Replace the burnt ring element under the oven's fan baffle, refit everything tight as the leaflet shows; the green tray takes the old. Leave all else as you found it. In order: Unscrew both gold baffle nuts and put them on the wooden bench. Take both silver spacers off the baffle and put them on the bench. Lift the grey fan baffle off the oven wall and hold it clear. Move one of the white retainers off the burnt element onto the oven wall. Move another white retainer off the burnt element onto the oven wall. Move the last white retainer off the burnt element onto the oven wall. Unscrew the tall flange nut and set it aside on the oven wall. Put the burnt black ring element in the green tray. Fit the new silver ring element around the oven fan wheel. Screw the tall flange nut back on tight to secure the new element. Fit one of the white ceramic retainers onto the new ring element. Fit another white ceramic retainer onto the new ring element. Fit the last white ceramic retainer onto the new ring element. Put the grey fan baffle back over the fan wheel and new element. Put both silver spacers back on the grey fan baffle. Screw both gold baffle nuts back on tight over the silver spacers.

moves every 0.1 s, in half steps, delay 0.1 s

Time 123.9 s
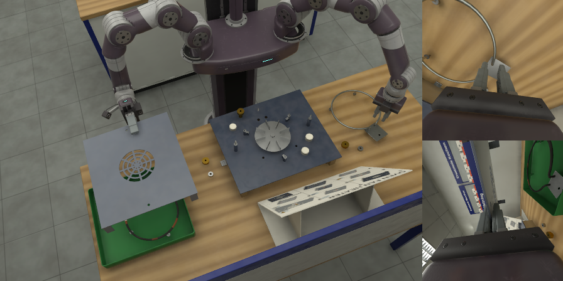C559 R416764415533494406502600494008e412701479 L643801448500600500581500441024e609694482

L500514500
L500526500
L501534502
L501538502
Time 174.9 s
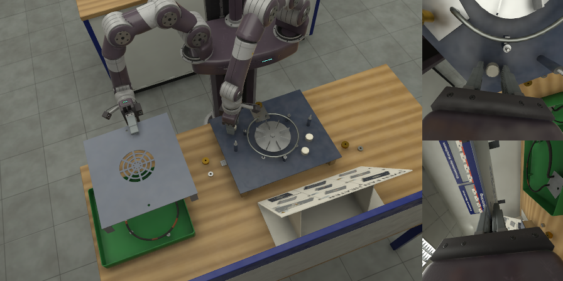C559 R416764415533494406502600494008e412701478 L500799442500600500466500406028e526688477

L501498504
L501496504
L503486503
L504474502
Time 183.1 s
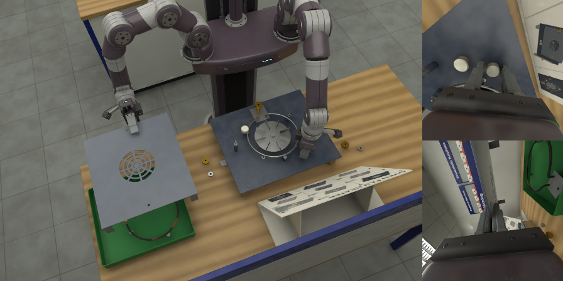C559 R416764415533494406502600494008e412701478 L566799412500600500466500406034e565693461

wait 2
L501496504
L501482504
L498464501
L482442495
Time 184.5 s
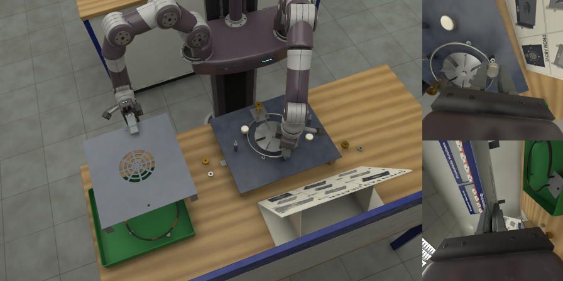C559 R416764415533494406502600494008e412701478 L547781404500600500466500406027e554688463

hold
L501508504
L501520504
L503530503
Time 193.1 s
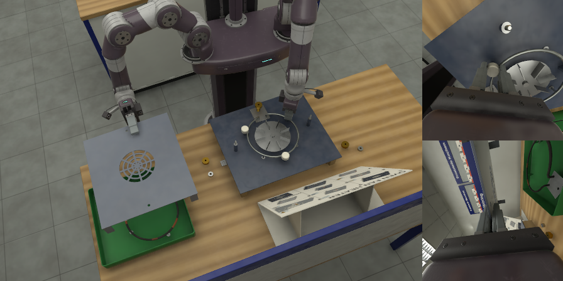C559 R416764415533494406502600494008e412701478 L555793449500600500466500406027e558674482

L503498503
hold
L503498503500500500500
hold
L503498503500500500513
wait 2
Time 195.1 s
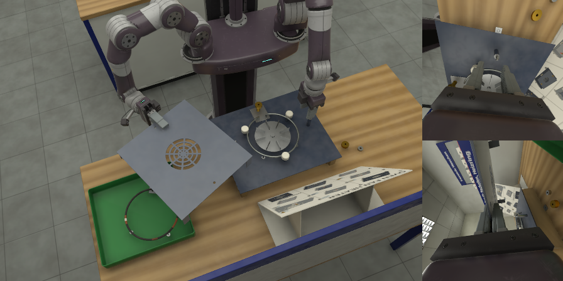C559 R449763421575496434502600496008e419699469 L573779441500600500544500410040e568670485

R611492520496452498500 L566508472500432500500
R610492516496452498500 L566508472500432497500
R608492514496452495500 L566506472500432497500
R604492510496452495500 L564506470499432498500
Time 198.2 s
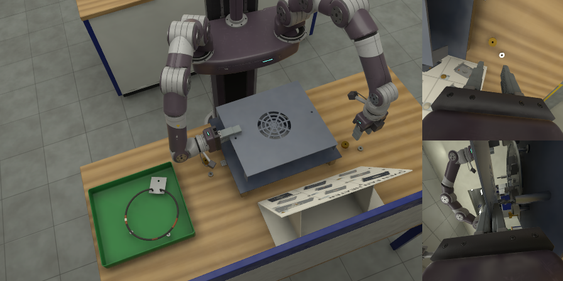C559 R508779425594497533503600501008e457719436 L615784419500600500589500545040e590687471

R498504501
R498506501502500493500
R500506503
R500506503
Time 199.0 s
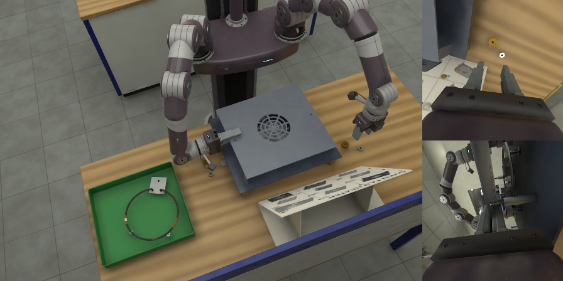C559 R508783425594496533504600501008e457723435 L614784419500600500589500545040e590687471

R500512503
R500512503
R500510503502500496500
R500506503500500497500
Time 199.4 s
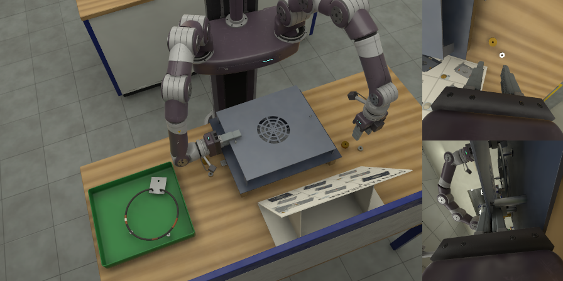C559 R508787425594496533504600501008e457727434 L614784419500600500589500545040e590687471

R500502503
R500498503500500497500
R500498503 L500498503
hold
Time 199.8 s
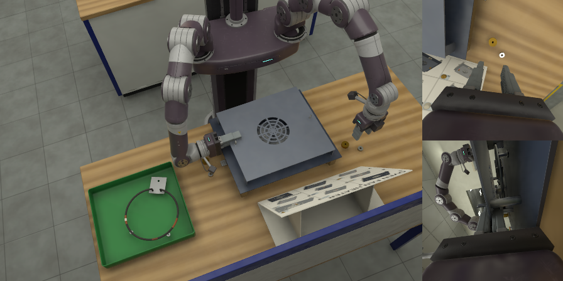C559 R508788425594498533502600501008e457727434 L614784419500600500589500545040e590687471

hold
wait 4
R500498503500500500524
hold
hold
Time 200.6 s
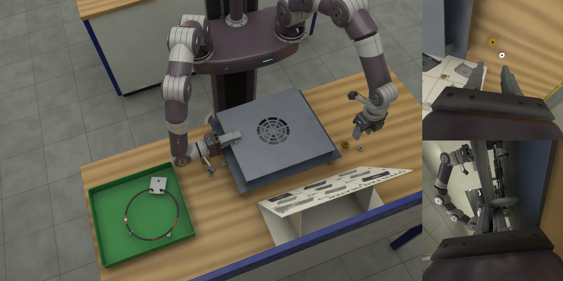C559 R508788425594500533500600500026e457726434 L614784419500600500589500545040e590687471

hold
hold
hold
Re499498487 Le500504497
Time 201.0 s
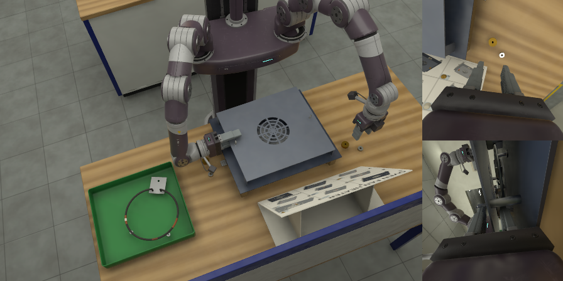C559 R508788425594499533501600500031e457727434 L614784419500600500589500545040e590687471

R494498500 L500498503500496500500
R479498494 L501502502500486500500
R460498487 L503506503500472500500
R434498476498500501500 L507510505499452498500
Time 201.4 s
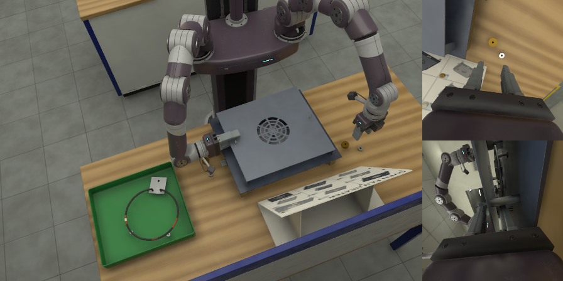C559 R506788424594498533501600500031e455726433 L615784419500600500587500549040e590688470

R423496469498506501500 L508514506499438498500
R440496468498526494500 L508516506500432500500
R467494468498546486500 L508516503500430500500
R486494469495560483500 L510516505500430500500
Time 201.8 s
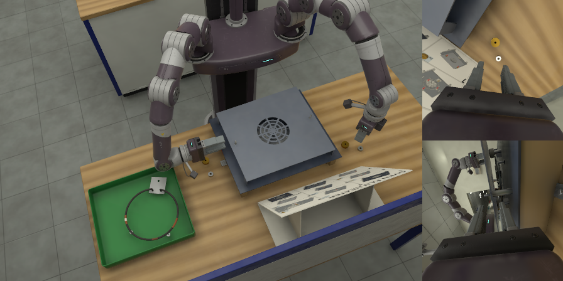C559 R491788417598496520504600499031e443729436 L616788420500600500553500585040e591690470

R494494468494568487500 L511518506500430500500
R494498466496574498500 L511518506500430500500
R492502467498574513500 L510516505499432498500
R491504468500568527500 L510516505499430498500
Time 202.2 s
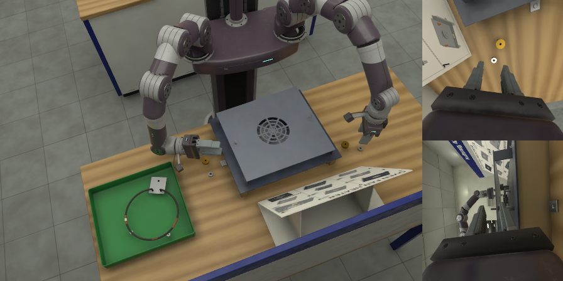C559 R489787410597489476509599492031e439727440 L618792421500600501508499600040e593692469

R489508470506562540500 L510516505500430500500
R488512474511554549500 L510516505500430500500
R486514478515546556500 L511518506499430498500
R484514479520536562500 L511516506499432498500
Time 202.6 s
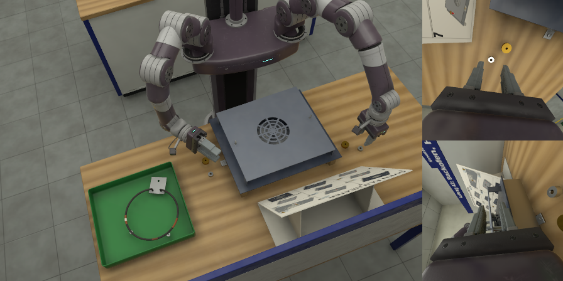C559 R486790402570520432473596500031e447707445 L621796421500600501450499586040e595696468

R483516480525532565500 L510516505500430500500
R481520485528526566500 L508516503500432500500
R481522487534518566500 L507520505499442498500
R484524490540510564500 L503530503499464498500
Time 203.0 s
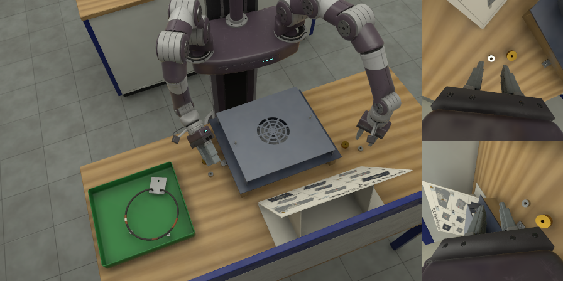C559 R482794398539555426438575523031e460693449 L623800422499600501416499554040e597698468

R485526495547502557500 L500538503500484500500
R490530501556490546500 L498532501
R491534505563482535500 L498520501
R494536508565478523500e514524456 L498508501
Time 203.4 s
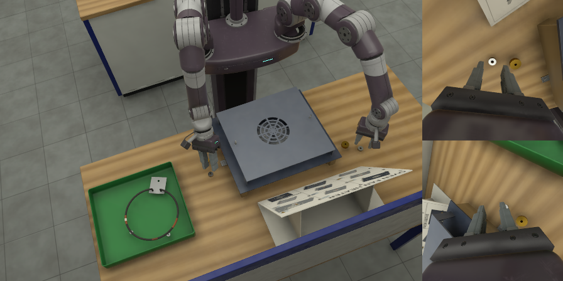C559 R479801397506590457413526542031e474686449 L623808422499600500408499539040e598704466

R495532510563476514500e506542452
R501522507548480506500e503544460
R498514507530488503500e502534472
R498506504513496502500e501518486
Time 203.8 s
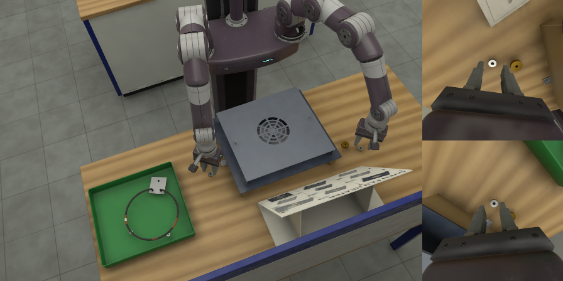C559 R479808399501600494406503534031e475693442 L623809422500600500408500539040e598704466

hold
hold
hold
hold
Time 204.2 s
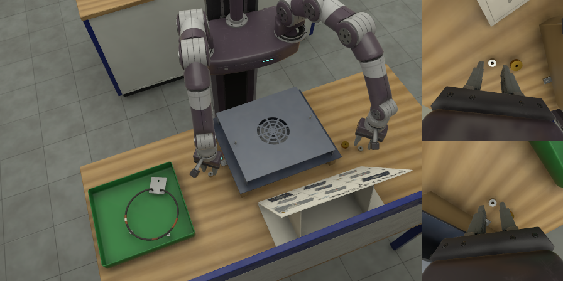C559 R479809399500600500406500533031e475695440 L623808422500600500408499539040e598704466

hold
R498500501
R498502501
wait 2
R498506501 L500506503
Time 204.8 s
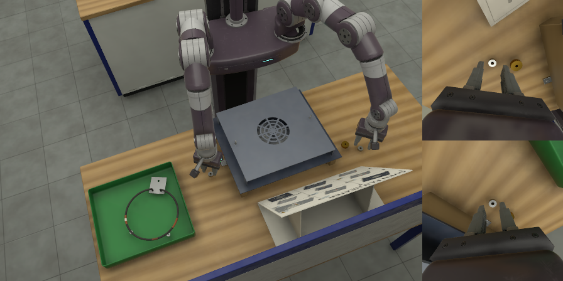C559 R479809399500600500406500533031e475695440 L623808422500600500408499539040e598704466

R498516501 L500516503
R500528500 L498528501
R500532500 L498534501
R498528501 L498528501499500498500
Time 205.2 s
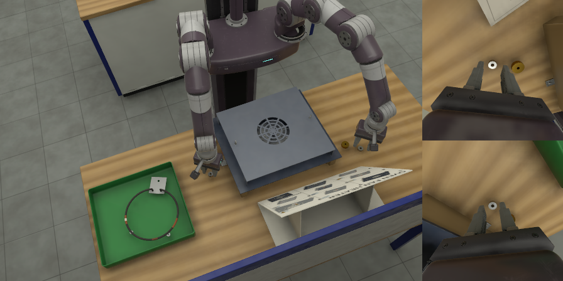C559 R479814399500600500406500533031e475699438 L624813422499600500408499539040e599708465

R498516501 L500516503
R498506501 L498506504
hold
hold
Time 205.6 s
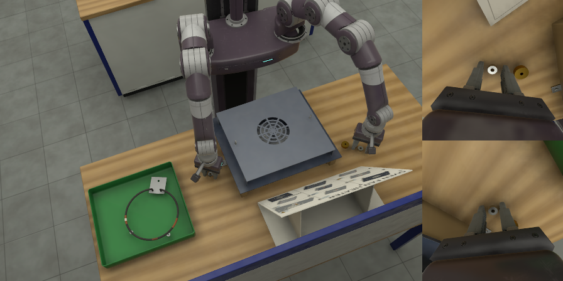C559 R478818399500600500406500533031e475701437 L623817423500600500408500539040e599710464

L500498500
R500500503500500500468 L500498500500500500460
hold
hold
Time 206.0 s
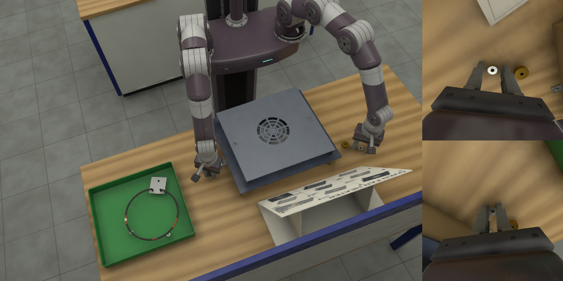C559 R479818399500600500406500533018e475701437 L624817422500600500408500539019e599710464

hold
R498494501 L498494501
R498482501 L498482501
R500464503 L493464504
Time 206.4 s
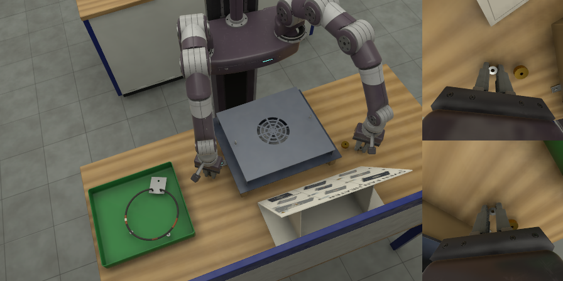C559 R478817399500600500406500533018e475701437 L624816422500600500408500539019e599710464

R508436509 L474440512
R520412517 L453424520
R534404526 L434426528
R546408534 L420432533
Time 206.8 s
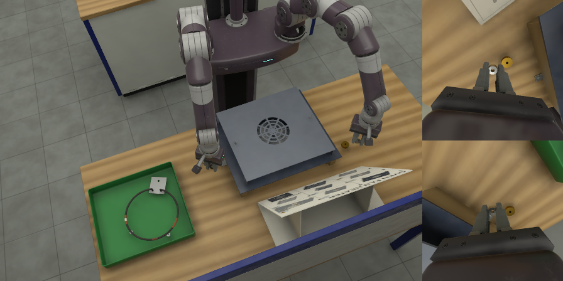C559 R483799402500600499406500533018e477687446 L614801426501600499408501539019e592694469

R556416539 L413440534
R560420541 L410442534
R561424542 L411444535
R561430542 L410444537
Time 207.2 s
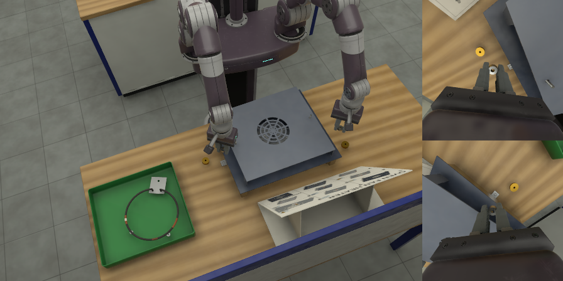C559 R496782410500600499406500533018e483674458 L595789433501600499408501539019e580679477

R550454536 L410444537
R532480525 L413446534
R516494512 L427454529
R505498503 L442464522
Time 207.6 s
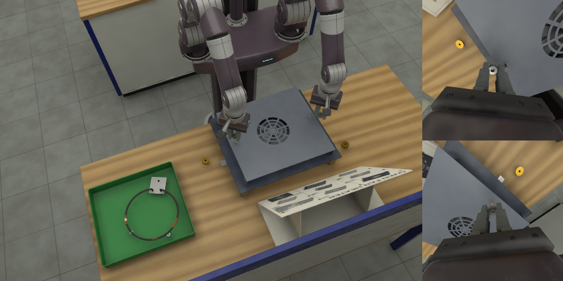C559 R503776416500600500406500533018e485671463 L579779440501600499408501539019e571671484

L468480512
L490494506
hold
hold
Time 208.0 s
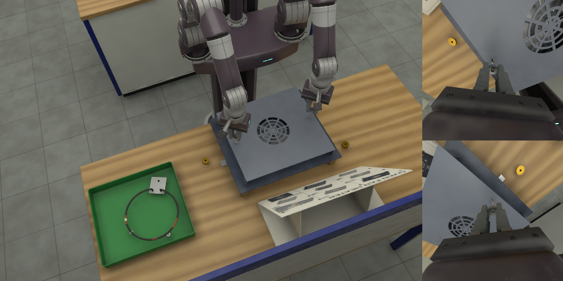C559 R504776416500600500406500533018e485671463 L573775442500600500408500539019e567668489

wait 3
R500498503
hold
hold
R498506501 L500506503
R498514501 L500514503
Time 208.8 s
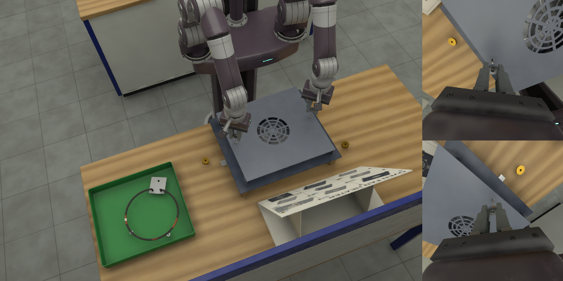C559 R504776416500600500406500533018e486671463 L573776442500600500408500539019e567668488

R498522501 L500522503
R498528501 L500526503
R498526501 L498526501
R498522501 L498522501
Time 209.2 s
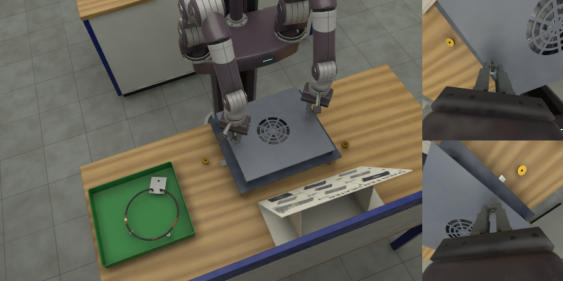C559 R504781416500600500406500533018e486673461 L573780442500600500408500539019e567670486

R498520501 L500520503
R500522503 L500522503
R500518503 L500518503
R498510501 L500510503
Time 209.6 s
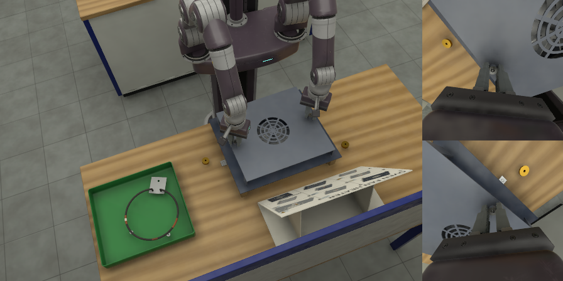C559 R504787416500600500406500533018e487676458 L573786442500600500408500539019e568673482

R498504501 L500504503
hold
R500498503
hold
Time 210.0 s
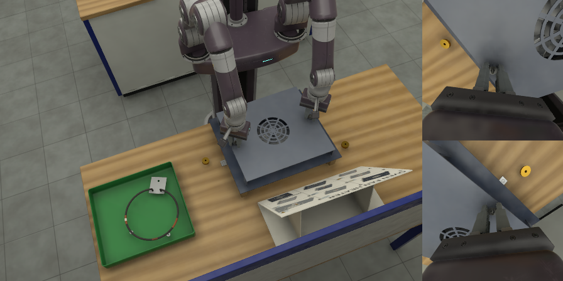C559 R504788416500600500406500533018e487677458 L573787442500600500408500539019e568674482

R500498503500500500522 L498498501500500500521
hold
hold
hold
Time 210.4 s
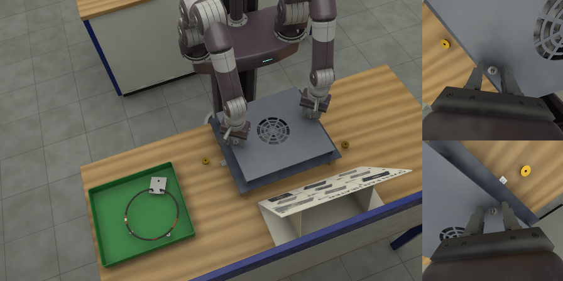C559 R504788416500600500406500533040e488676458 L573787442500600500408500539040e568674482

R500496500
R500488500 L501488502
R497476503 L501476502
R484464503 L504460499
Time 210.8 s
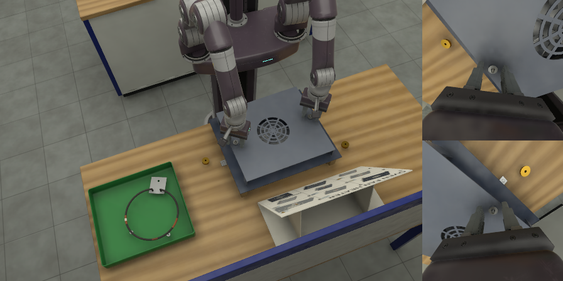C559 R503785416500600500406500533040e487675459 L574785442500600500408500539040e568672483

R467460499 L514452495
R438488496 L544480483
R413522494 L568520472
R408548493 L579546466
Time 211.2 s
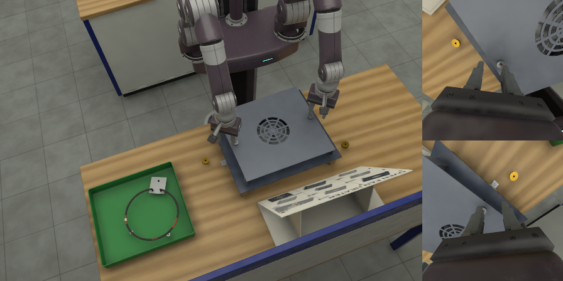C559 R491783415501600500406501533040e480673459 L582781438499600500408500539040e572673483

R414562493 L580554464
R432576496 L577556470
R448584498 L575558474
R469574501 L570562473
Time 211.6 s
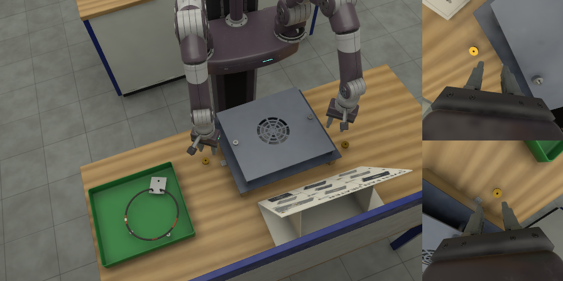C559 R475799413501600501406500533040e473682450 L599794431499600501408499539040e583684473

R486556502 L563564474
R497530503 L542556484
R500508503 L520540496
R498500504 L507520499
